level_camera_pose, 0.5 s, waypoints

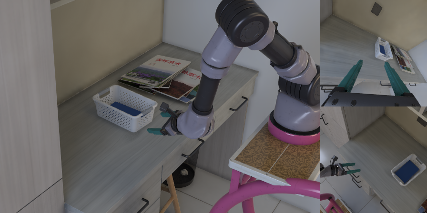R 34 971 1479, -48 49 73, 58 -44 68, 66. Camera 1199, 2 52 85, 100 -5 0
R509743620452549573558456568066

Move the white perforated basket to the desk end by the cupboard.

R487751656456556570561462570058
